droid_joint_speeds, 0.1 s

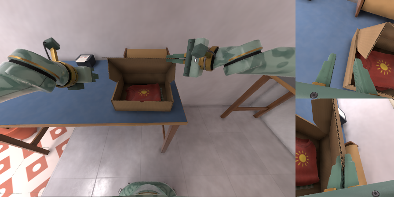R joints 123 56 -109 125 47 -23 -3, 547 -86 1105, 63 71 -30, 43 -1 90, 3. L joints 84 60 -63 139 79 -109 109, 516 238 1042, 78 1 -62, 4 -100 3, 33. Torso joints 259. Base. Head 0 49. Camera 178 1 1291, 66 0 -75, 0 -100 0

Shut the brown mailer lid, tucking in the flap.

[-0.60, 0.11, 0.45, 0.11, -0.76, -0.13, 0.23, 1.00, 0.51, -0.19, 0.05, -0.36, 1.01, -0.36, -0.01, 0.70, 0.000, 0.000, 0.000, 0.00, 0.00, 0.00]
